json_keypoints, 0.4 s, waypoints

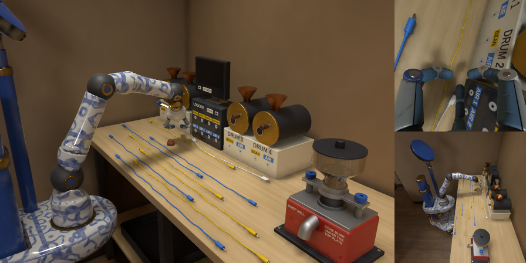R 619 172 70, 35 51 -79, 94 -15 31, 30, tips 0 -23 132, 20 12 132, -19 11 132. Base. Camera -170 -1165 599, 52 78 -34, 83 -56 -1
{"arm": {"points": [577.0, 111.1, 164.8, 595.3, 176.2, 62.6, 641.8, 168.7, 78.2], "thumb": [0.0, -23.2, 132.4], "index": [19.9, 11.6, 132.1], "middle": [-19.4, 10.8, 132.1]}, "base": [0.0, 0.0, 0.000]}

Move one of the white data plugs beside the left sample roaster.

{"arm": {"points": [588.9, 13.8, 170.3, 609.8, 78.3, 68.2, 656.4, 68.3, 83.7], "thumb": [0.0, -22.7, 132.7], "index": [19.6, 11.4, 132.4], "middle": [-19.7, 11.0, 132.1]}, "base": [0.0, 0.1, 0.000]}
